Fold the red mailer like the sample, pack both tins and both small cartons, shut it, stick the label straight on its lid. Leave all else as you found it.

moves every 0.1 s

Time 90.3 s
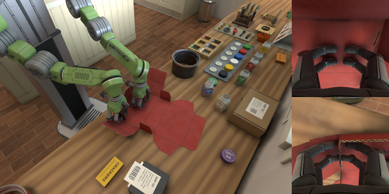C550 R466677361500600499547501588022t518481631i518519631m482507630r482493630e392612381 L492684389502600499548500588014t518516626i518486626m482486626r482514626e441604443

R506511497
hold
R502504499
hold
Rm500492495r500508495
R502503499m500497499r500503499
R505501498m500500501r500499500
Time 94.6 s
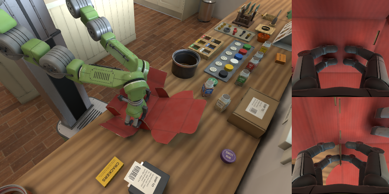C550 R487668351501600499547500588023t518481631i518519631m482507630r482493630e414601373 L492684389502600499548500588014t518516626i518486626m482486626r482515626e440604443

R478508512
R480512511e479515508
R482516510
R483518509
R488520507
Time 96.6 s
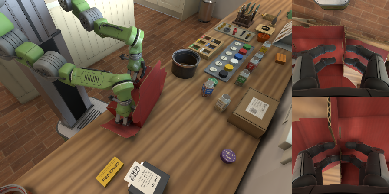C550 R476677357500600499547500588023t518481631i518519631m482507630r482493630e402609378 L485660412500600499547500588022t518519631i518481631m482481631r482518630e426601462

L498528514
L499530505
L499520501
hold
L499500500
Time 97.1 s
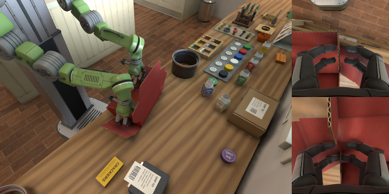C550 R476677357500600499547500588023t518481631i518519631m482507630r482493629e401609378 L485671416500600500547500588022t518519631i518481631m482481631r482518630e425605464

hold
Lm500507503r500493503
hold
Lm500510498r500490498
Lm500512494r500488494
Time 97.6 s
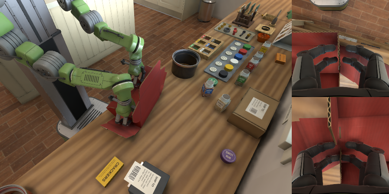C550 R476677357500600499547500588023t518481631i518519631m482507630r482493629e401609378 L485671416500600500547500588022t518519631i518481631m482487633r482512632e425605464

Lm500512494r500488494
Lm500510495r500490495
Lm500511494r500489494
Lm500511493r500489493
hold
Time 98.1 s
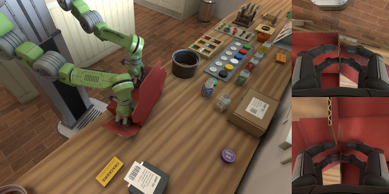C550 R476677357500600499547500588023t518481631i518519631m482508630r482493629e401609378 L485671416500600500547500588022t518519631i518481631m482492630r482507630e425605464

hold
hold
hold
Re502494499 L505504495500498500500e506495494
L510508489500497500500
L513513488
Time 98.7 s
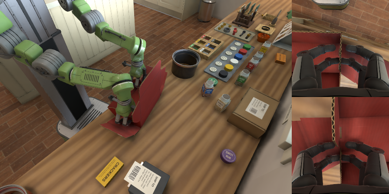C550 R476677357500600499547501588023t518481631i518519631m482507630r482493629e402607378 L488673413500600500545500589022t518519631i518481631m482492630r482507629e428604462

L513516491
L511518493
L508517495
L504511497
hold
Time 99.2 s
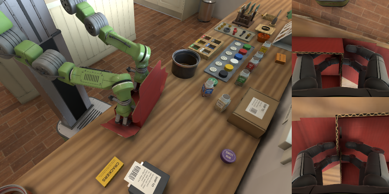C550 R476677357500600499547501588023t518481631i518519631m482507630r482493629e402608378 L492679410500600500545500589022t518519631i518481631m482492630r482507629e433605458

hold
hold
Rt500510506i500493503
Rt500508509
Rt500509507
Rt500513502i500493502
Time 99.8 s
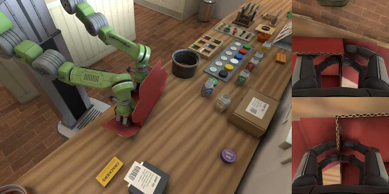C550 R476677357500600499547501588009t518489639i518513634m482507630r482493629e402608378 L492679410500600500545500589022t518519631i518481631m482492630r482507629e433605458

Rt500512500i500493502
Ri500493502
Rt500510496i500493502
hold
hold
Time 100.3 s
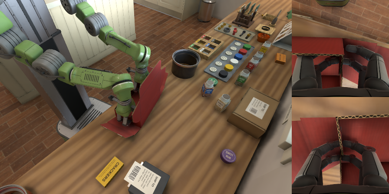C550 R476677357500600499547501588000t518497640i518511639m482507630r482493630e402608378 L492680410500600500545500589022t518519631i518481631m482492630r482507629e433605458

Rt500505497i500493502
Rt501507495 Lm500506497r500494497
L499499500m500501500r500499500
Ri500491500 L501487500t500501500i500499500m500499500r500501500
Rt500508495i500490499 L504465500t500502500i500498500m500498500r500502500
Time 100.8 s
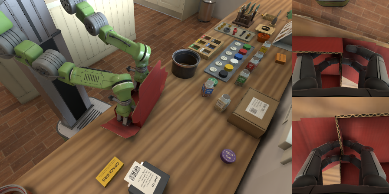C550 R476677357500600499547500589000t519498640i518512643m482507630r482493630e402608378 L492678410500600500545500589022t518519631i518481631m482491631r482508630e433605458

Rt500509494i500490498 L512451504498501500500t500503500i500497500m500498499r500502499
L521451512495501500500t500504500i500496500m500497500r500503500
L530463523490501501500t500507500i500492500m500487500r500513501
L537477532485502502500t500511500i500487503m500481500r500520501
L542486538482502502500t500508500i500490501
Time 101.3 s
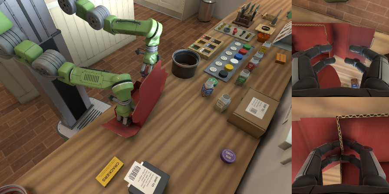C550 R476677357500600500547500589000t519498640i518512644m482507630r482493630e402608378 L507657420498599483547516587043t518529631i518471632m482477630r482522630e437599462

L543489539482501501500t500503500i500495499m500490500
L540491541482501501500i500501498r500505500
L534494544482502502500
L520503547483502504500
L502515548485502505500
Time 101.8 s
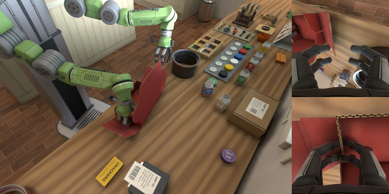C550 R476677357500600500547500588000t519498640i518512644m482507630r482493630e402608378 L523655439493589455548542577045t518530631i518469631m482471630r482530630e450597473

L490531536488502505500
L488544515491501504500
L492541500494501503500
L496522497
hold
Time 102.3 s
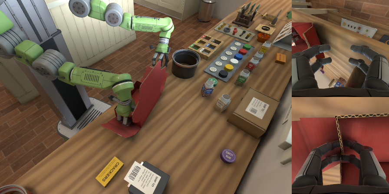C550 R476677357500600500547500588000t519498640i518512644m482507630r482493630e402608378 L519671448486580442546557568045t518530631i518470631m482471630r482530630e453602479

hold
hold
hold
hold
L500499499
hold
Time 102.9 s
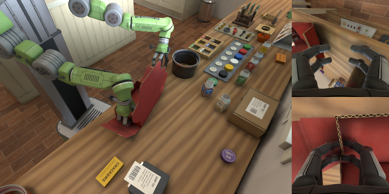C550 R476677357500600500547500588000t519498640i518512644m482507630r482493630e402608378 L519671448486581443546556568045t518530631i518470631m482471630r482530630e453602479

hold
hold
R498502500 L492500483
R498501500 L485500468
R498500500 L485494460
R498499500 L489486459
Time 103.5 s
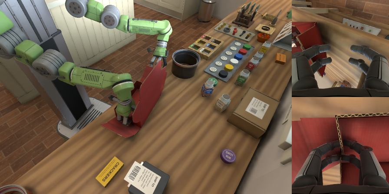C550 R476677357500600500547500588000t519498640i518512644m482507630r482493630e402607378 L516671439486581443546556568045t518530631i518470631m482471630r482530630e448604475

R498499500 L493484459
L497486459
L500489459m500499500
L501491459
L495494463
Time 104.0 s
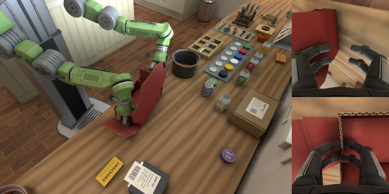C550 R475676357499600500547501589000t519498640i518512644m482507630r482493630e402607378 L514664416486581443546556568044t518530631i518470631m482470630r482530630e448602468

L489497467
L485503471500499499500
L484507474501499499500
L485510480505499497500
L487512485509498495500i500495503
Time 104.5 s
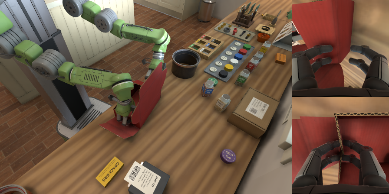C550 R475676357500600500547501588000t519498640i518512644m482508631r482493630e401607378 L509665402488583445547553570039t518530631i518476626m482470630r482530630e444603463

L490514490513497493500i500492505
L494514494516497492500i500492506
L498512498517497491500i500495504
L499510499515497492500
L500506500509498494500i500500501
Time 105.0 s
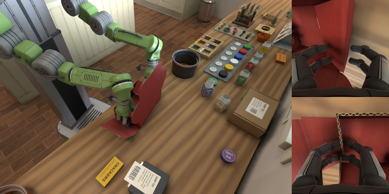C550 R475676357500600500547500588000t519498640i518512644m482508630r482493630e402607378 L506672399502595468548527583049t518530631i518466632m482470630r482530630e439604459

L499502501504499497500i500502500
L499500501
Li500503499
Lt500496500i500500501m500503501r500498501
L500503501501499496500t500494500i500500501m500505500r500495500
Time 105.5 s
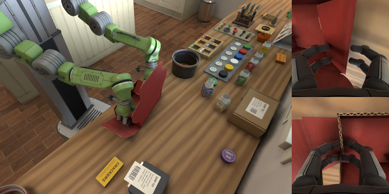C550 R475676357500600500547500588000t519498640i518512644m482507630r482493630e402607378 L506672399504596471548523585047t518530631i518467632m482470631r482530630e439604458

L500507502502499492500
L500511502503498489500t500496500i500501500m500505500r500495500
L500513503504498488500m500505500r500495500
L500512503503498487500m500501500r500495500
L501511504502498488500t500504500m500499500r500495500
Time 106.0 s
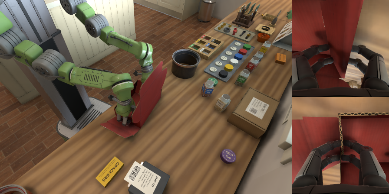C550 R475676357500600500547500588000t519498640i518512644m482507630r482493630e402607378 L507677400522595476549510587041t518523631i518467633m482475631r482522630e432609460

L501507504501497489500r500498500
L501504504501498490500t500496498i500511497m500512496r500491496
L501502504501498493500t500487494i500523491m500523490r500482490
L501501504501499496500t500482490i500530485m500529483r500476484
L501499502501499497500t500487493i500521489m500522486r500480487
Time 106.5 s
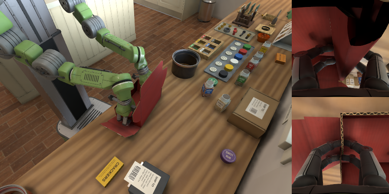C550 R475676357500600500546500589000t519498640i518512644m482507630r482493630e402607378 L509679402536591479546502589021t518517627i518480629m482483628r482515628e426612463

L500499502502499498500t500492496i500516492m500519488
L499499501t500492498i500511494m500518491r500481490
Lt500492498i500510495m500518491r500480490
L500497501t500492498
L500495501m500519488r500480487
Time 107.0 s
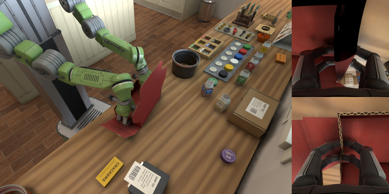C550 R475676357500600500547500589000t519498640i518512644m482507630r482493630e402607378 L509679403538591481546500589006t519510626i518489626m482488627r482510627e426612463

L500494501t500493496i500511492m500520487
L500493501
hold
hold
hold
L500500500
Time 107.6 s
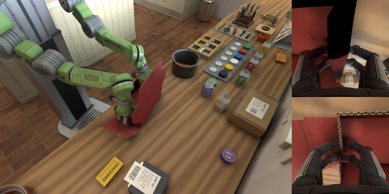C550 R476676357500600500546500589000t519498640i518512644m482507630r482493630e402607378 L509677403538591481546499589006t519510626i518488626m482488627r482509628e426611463

L499502500
L499503500
L499502500
hold
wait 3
Lm500520486
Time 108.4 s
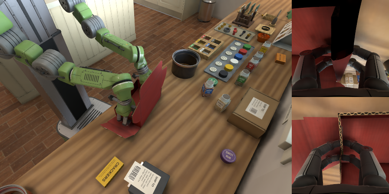C550 R476676357500600500546500589000t519498640i518512644m482507630r482493630e402607378 L509678403538591481546499589006t519510626i518489626m482488627r482509628e426611463

L499499501
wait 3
Lm500491502r500510503
Lm500488506r500513506
Lm500487506
Lr500510505
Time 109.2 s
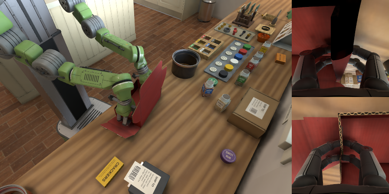C550 R476676357500600500546500589000t519498640i518512644m482507630r482493630e402607378 L509678403538591481546500589006t519510626i518488626m482477633r482521633e426611463

Lm500498504r500503504
hold
Lm500501503r500500503
hold
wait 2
L498500501497499494500
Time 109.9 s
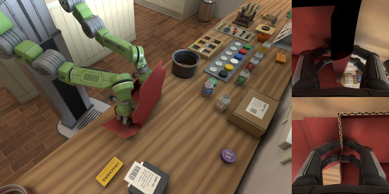C550 R476676357500600500546500589000t519498640i518512644m482507630r482493630e402607378 L509678403538591481546500589006t519510626i518488626m482477637r482523637e426611463

L498500501494500488500
L497500501492500485500
L498498501491500485500
L497501502492500486500
L498504501493500487500
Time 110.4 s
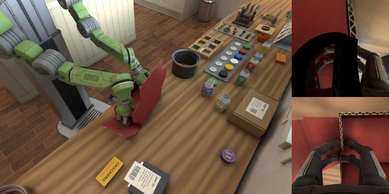C550 R475676357500600500546500589000t519498640i518512644m482507630r482493630e402607378 L509678403555578472546500589006t519510626i518488626m482477637r482523637e416616471

L498510501494499489500
L498516501495499491500
L497519502497500493500
Lm500497503r500503503
L498519504
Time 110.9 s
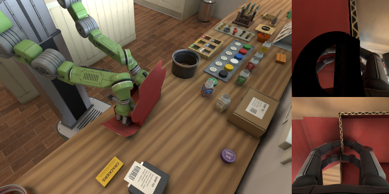C550 R475676357500600500546501589000t519498640i518512644m482507630r482493630e402607378 L509677403561572467547500588006t519512626i518490625m482476637r482524638e414617472

hold
hold
Lt500505504i500494506m500490497r500511497
Lm500496491r500505490
Lm500501492r500500491
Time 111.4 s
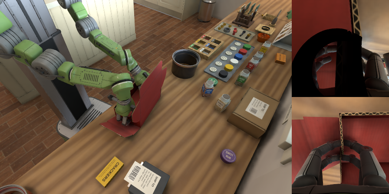C550 R475676357500600500547500589000t519498640i518512644m482507630r482493630e402607378 L509677402561572467548500588014t519516630i518486630m482469634r482531635e414617472

Lt500503502i500497502m500507495r500494494
Lt500507501i500492500m500507498r500493498
L497519506497497493500
hold
L497519506
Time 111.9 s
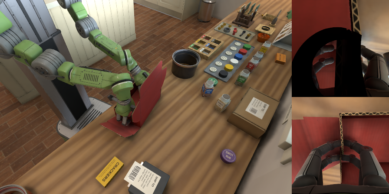C550 R475676357500600500546500589000t519498640i518512644m482507630r482493630e402607378 L509677402562571467548499588029t519523631i518478630m482477631r482524631e414617473

hold
hold
L497502506
L497486506498497496500
L499471505501497500500
L498464502504499508500
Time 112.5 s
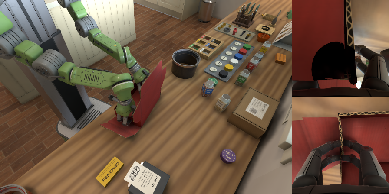C550 R476676357500600500546500589000t519498640i518512644m482508630r482493630e402607378 L509672404561573469546500589030t519523631i518477630m482477631r482523631e413616474

L495472502507499514500
L494482502509500517500
L494487502510500518500
L494489503509500518500
L493489502509500518500
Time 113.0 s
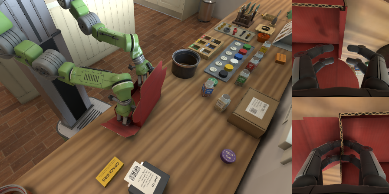C550 R475676357500600500546500589000t519498640i518512644m482507630r482493630e402607378 L506663405539590481545500589030t519523631i518477630m482477631r482523631e422608466

L491490500510501519500
L485490494510501519500
L478492488510500518500
L471495482509500517500
L469501478508500515500
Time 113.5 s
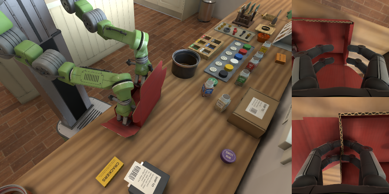C550 R475676357500600500546500589000t519498640i518512644m482507630r482493630e401607378 L496659401509600496545499589030t519523631i518477630m482477631r482523631e433599455

L474517476504500510500
L483534476
L497544480
L509544484500501500500
L515536489
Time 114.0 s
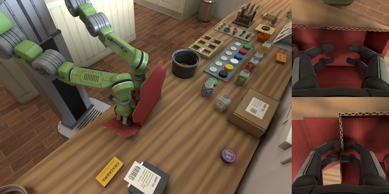C550 R475676357500600500546500589000t519498640i518512644m482507630r482493630e401607378 L490676390500600501545499589030t519523631i518477630m482477631r482523631e439600445

L516525491
L511518495
L504515499
L500510501
Li500499501
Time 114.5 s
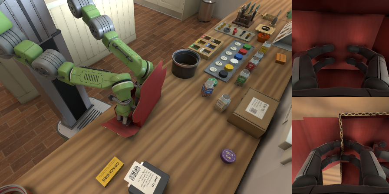C550 R475676357500600500546500589000t519498640i518512644m482507631r482493630e402607378 L495683387500600501546499589029t519523630i518478629m482478629r482523630e444600441

hold
Li500499502m500499502
Rt500502500i500492498m500492496r500508496 Lr500500502
R500500500t500501500i500497499m500497499r500503499
R500499500t500500499i500501500m500501500r500499500 Li500498503m500498503r500501502
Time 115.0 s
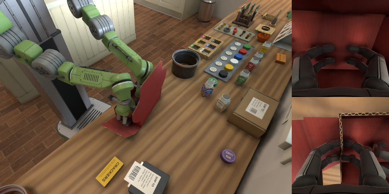C550 R475676357500600500547500589000t519496641i518513645m482508631r482493631e402607378 L495683387501600500546499589029t519523630i518478629m482478629r482523630e444600440

Rt500500499 Lt499501502
Rt500499499i500502501m500502500r500498500
Rt500498499i500502501m500502499r500498499 Li500498503m500497503r500501502
R500496500t500491496i500516503m500508499r500491499 Lt500501502i500497503
R501476500t500481494i500531504m500513500r500486500 Lt500501503i500497504r500501503
R501456499t500479494i500539502m500517500r500482500
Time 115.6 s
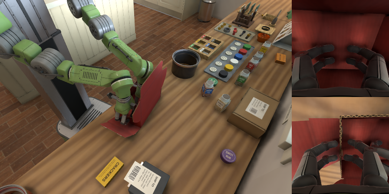C550 R475670357500600499546500589034t519483636i518533649m482518631r482482630e402606378 L495683387501600500546500589028t518522630i518478630m482478630r482523630e444600440

R498448490503500496500t500482495i500533499m500515500r500485500
R495454478507500493500r500491500 Li500496503m500496503
R492467465510499489500 Lt500502502
R490479457512498486500t500499499i500502499 Lr500502502
R489486454513498485500i500499499 Lt500503502i500495503
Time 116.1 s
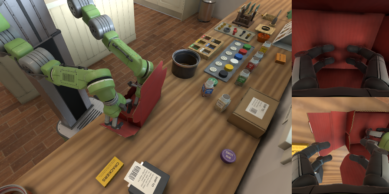C550 R473652345515598512544482588073t519470632i518559647m482530630r482471630e396602372 L496683387501600500546500589028t518522631i518478630m482477631r482522631e444600440

R489488453513499486500i500497499 Lr500503502
R486496452513499487500i500497499
R483507451512498488500i500496500 Lt501503502
R481521454511498491500i500496500 Li500494503r500503502
R481532460510499493500i500495500 Lt501504502
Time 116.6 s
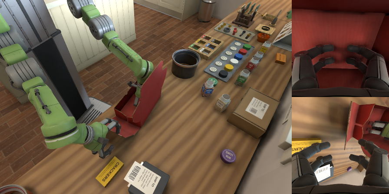C550 R464654318536586537533452581068t519470631i518553646m482530630r482471630e393601357 L496683387501600500546500589030t519523631i518477630m482477631r482523631e444600440

R489545479509499495500i500495500 Lt500503502m500496503r500503502
R498549496506499496500i500495500 Lt500503502
R501535505i500495500 Lm500495503
R502513504500500500500i500495500
R501502503i500495500
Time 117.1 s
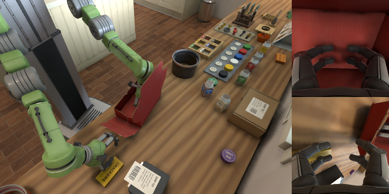C550 R463670316540581544530443577061t519470631i518546646m482530630r482470630e394604349 L496683386501600500546500589031t519523631i518477630m482477631r482523631e444600441

Ri500495498
Ri500495496 Lt499502502
Ri500496494
R500499501i500496494 Li500495504
R500498502i500496494
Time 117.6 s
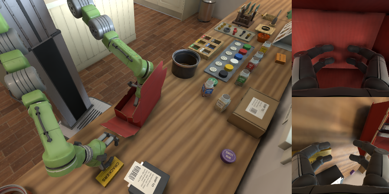C550 R463670316539581544530444577053t519470631i518538640m482530630r482470630e394604349 L496683386501600500546500589031t518523631i518477630m482477631r482523631e444600440

Ri500496494
Rt500500499i500496494
R500500501i500496494 Lt500502502
Ri500496495
R502500505i500497497
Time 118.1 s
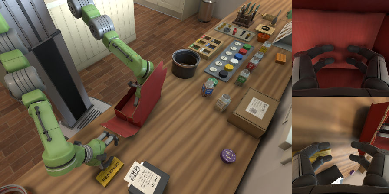C550 R463670316539581544530444577046t519470630i518531631m482530630r482470630e393604350 L496683386501600500546500589031t518523631i518477631m482477631r482523631e444600440

R510500519i500498499 Lm500495502
R517498533
R521492539 Lt501502501
R522489541 Lm500495502
R523487540
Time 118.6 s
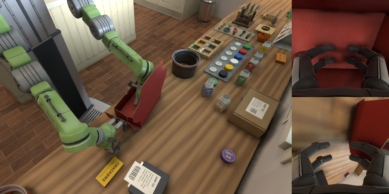C550 R472666333539581543530444577045t519470630i518530630m482530630r482470630e393607359 L496683386500600500546500589031t519524631i518477631m482477631r482523631e444600440

R521489540
R520492538m500500501 L497510504
R519496535
R517502532 Lt500501501
R515506530499500500500 Lr500503501
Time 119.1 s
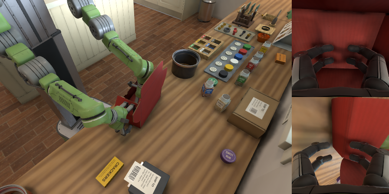C550 R480664349539581543530444577044t519470630i518529630m482530631r482470630e394608367 L496683386500600500546500589031t519524631i518477631m482476631r482523631e444600440

R511509526496501502500 Li500496503
R508512522491502505500i500506503 Lm500496502
R504515515487503507500i500508505 Lt499500502
R503514508484503508500i500507505
R502512503483504509500i500505503 Li500496504m500497503r500502502
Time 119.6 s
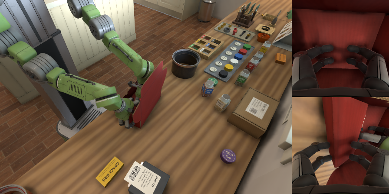C550 R484670358531592525538464585046t519470630i518532631m482530631r482470630e394609374 L496683387500600500546500589031t518523631i518476630m482476630r482524630e444600440

R502510502484503508500i500503502
R501506500490502505500i500501501
R500503500i500499501 Lt500501501m500498502
Ri500498500
R500501500499500500500i500497500
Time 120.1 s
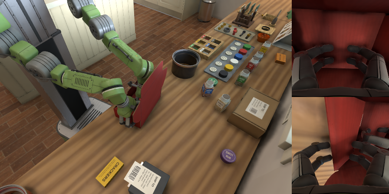C550 R484672358526596513542476588048t519470630i518534632m482530631r482470630e396609377 L496683387500600500546500589031t518523631i518476631m482476631r482524631e444600440

Ri500496499 Lm500499502r500501501
Li500497503
Ri500496499
Lm500499502
Ri500496499
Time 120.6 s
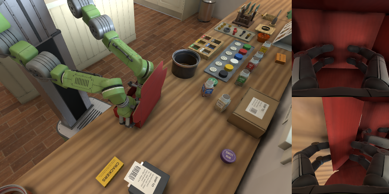C550 R484672358526596513542477588046t519469630i518532631m482530631r482470630e396609377 L496683387500600500546500589031t518523631i518477631m482476631r482524631e444600440

Rt500501500i500500501m500497499 Lr500500501
R500504500496500499500i500501500m500495499 Lm500500502
R500508500492501498500
R499512499489502497500m500495500
R499513498488502496500m500495500r500499500 Lr500499501
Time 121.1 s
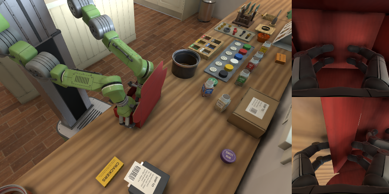C550 R484675357528596504543484589047t519470630i518533631m482526630r482470630e393611379 L496683386500600500546500589031t518523631i518477631m482476631r482524631e444600440

R498512498488502495500
R498510497489502494500t500504499i500494498m500495498r500505498 Lt501500500m500500501
R498507497490502495500i500494498r500506498
R498505497491502496500t500504499i500495498m500496499r500506499
R499502497494502497500t500503500i500496499m500496499r500504500 Lm500501501
